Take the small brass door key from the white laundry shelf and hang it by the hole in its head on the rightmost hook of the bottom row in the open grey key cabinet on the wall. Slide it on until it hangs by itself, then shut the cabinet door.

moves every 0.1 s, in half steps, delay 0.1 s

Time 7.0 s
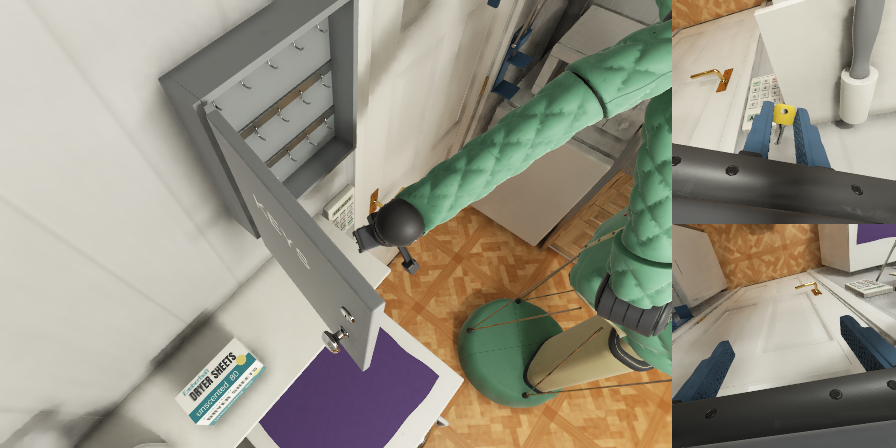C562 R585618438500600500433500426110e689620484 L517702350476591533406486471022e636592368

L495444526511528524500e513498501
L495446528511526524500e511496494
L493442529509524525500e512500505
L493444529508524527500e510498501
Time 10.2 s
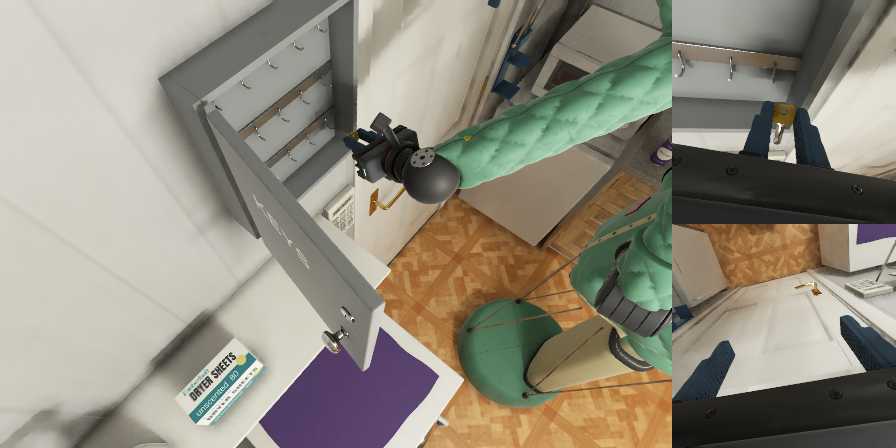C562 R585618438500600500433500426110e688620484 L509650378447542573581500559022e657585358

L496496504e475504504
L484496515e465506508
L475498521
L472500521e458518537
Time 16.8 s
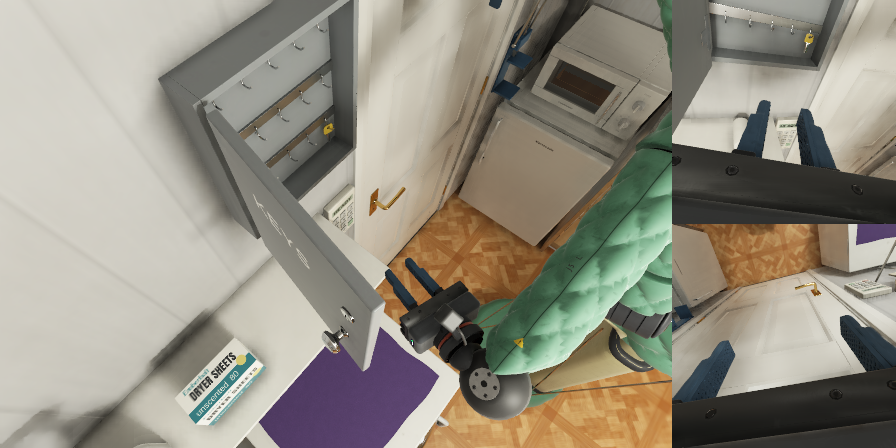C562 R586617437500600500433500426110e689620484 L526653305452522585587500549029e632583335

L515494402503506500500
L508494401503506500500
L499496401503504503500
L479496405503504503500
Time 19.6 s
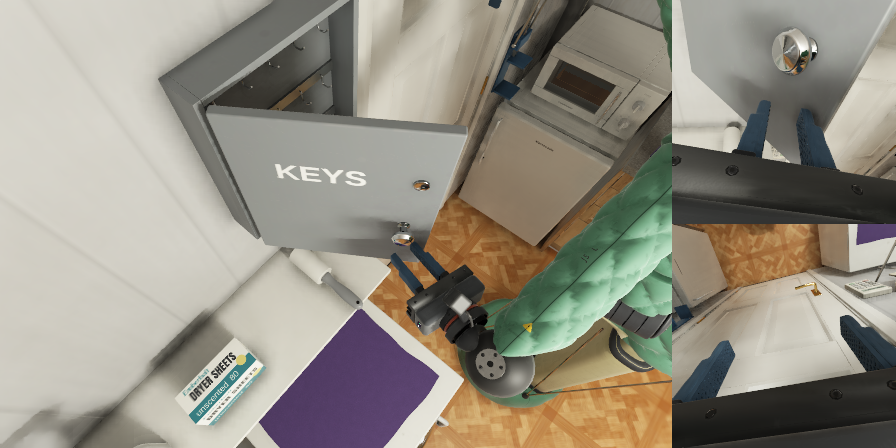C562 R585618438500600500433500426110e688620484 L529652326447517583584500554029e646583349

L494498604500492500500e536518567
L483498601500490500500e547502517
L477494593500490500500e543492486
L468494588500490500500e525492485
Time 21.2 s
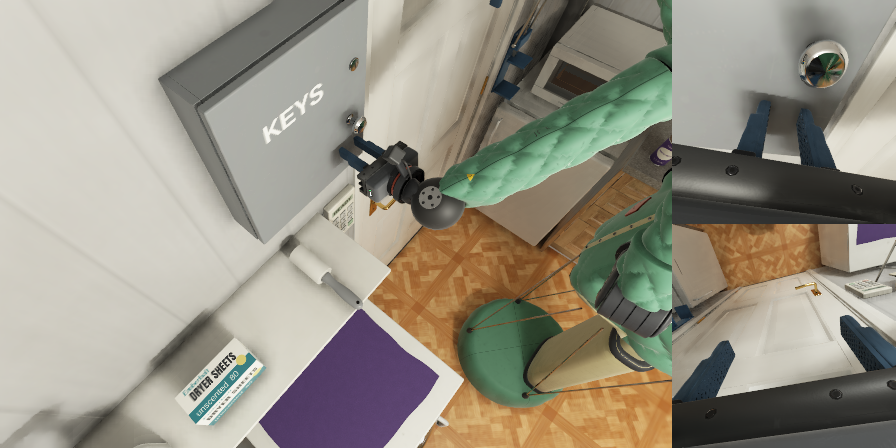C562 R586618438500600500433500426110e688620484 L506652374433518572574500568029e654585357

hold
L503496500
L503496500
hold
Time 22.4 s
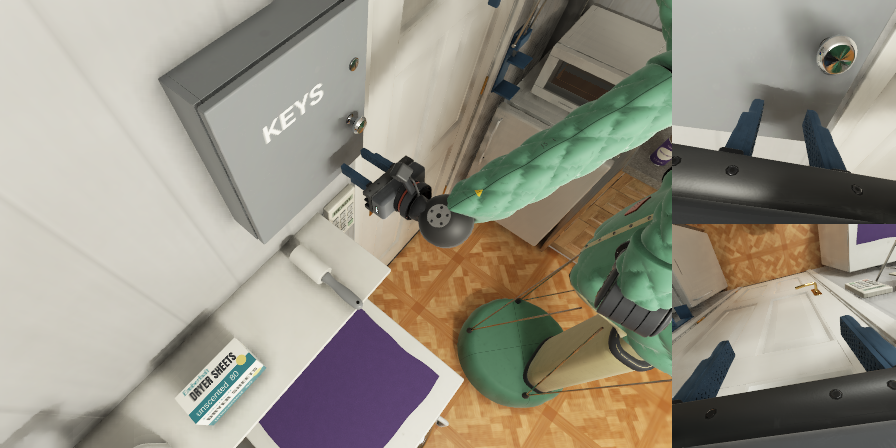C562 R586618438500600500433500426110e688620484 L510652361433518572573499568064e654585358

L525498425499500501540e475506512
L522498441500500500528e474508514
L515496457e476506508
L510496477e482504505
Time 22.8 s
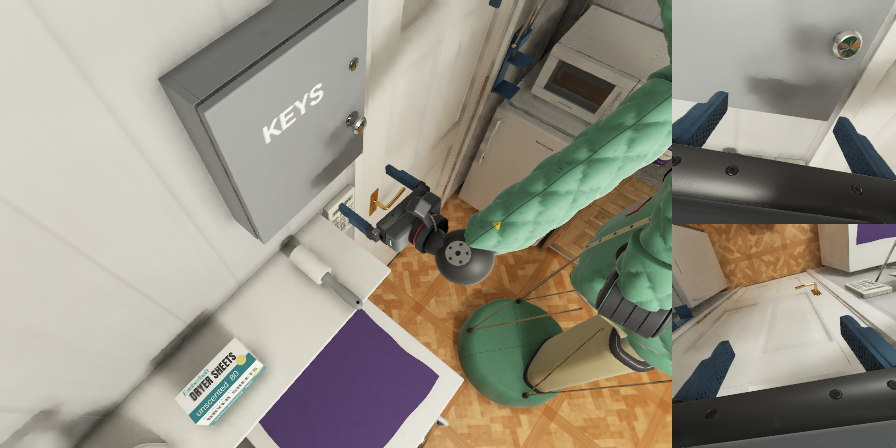C562 R585618438500600500433500426110e688620484 L514652347433518572573500568110e652586359

hold
hold
L506496500
hold
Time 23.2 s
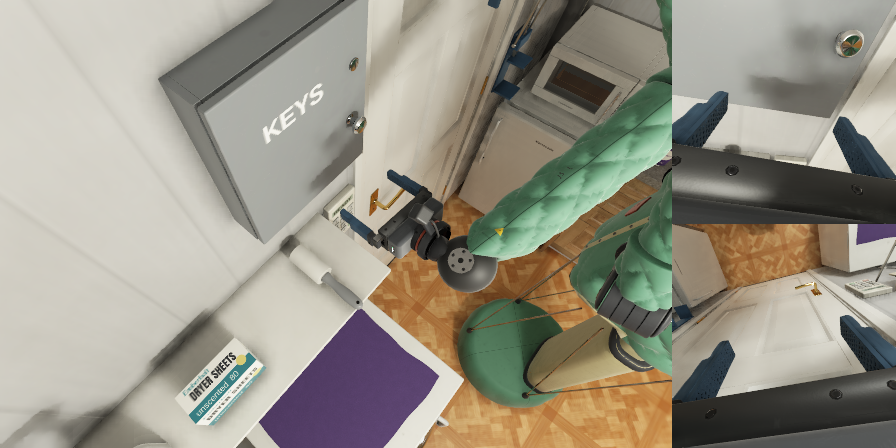C562 R585618438500600500433500426110e688620484 L514652347433518572573500568110e652586359

hold
L506496500
hold
L504496498
hold
L506496500
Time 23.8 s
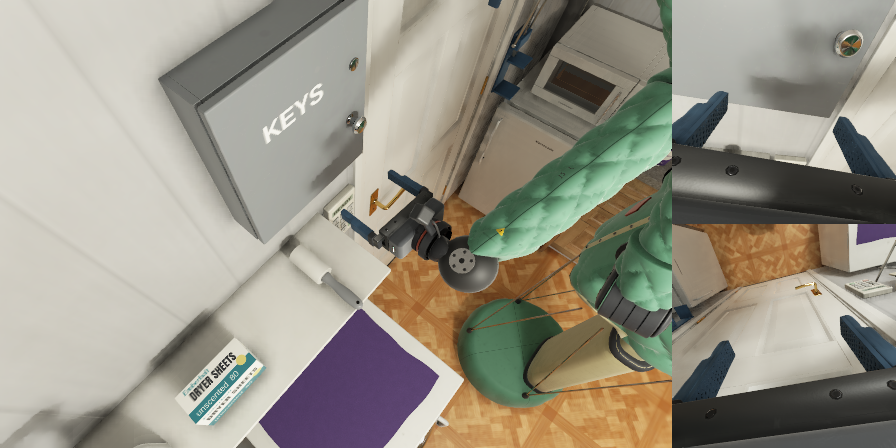C562 R585618438500600500433500426110e688620484 L514652346433518572573500568110e652585358

hold
hold
hold
hold
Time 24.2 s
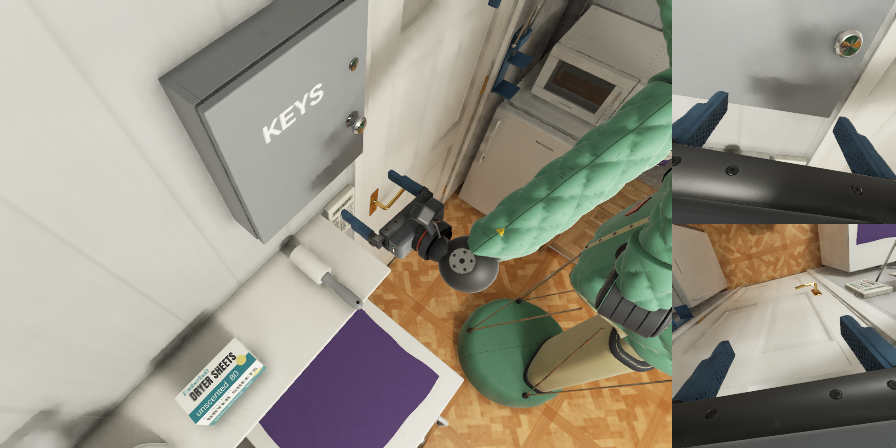C562 R586618438500600500433500426110e688620484 L514652346433518572573500568110e652585359

hold
hold
hold
hold
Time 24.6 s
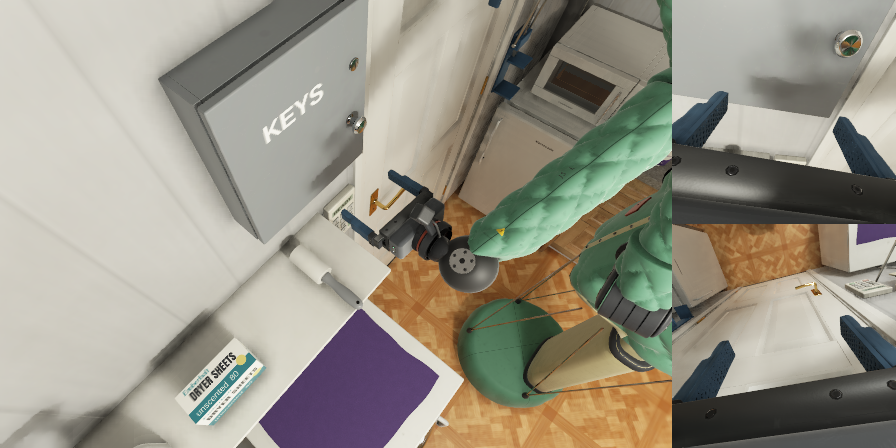C562 R586618438500600500433500426110e688620484 L514652346433518572573500568110e652585359

done
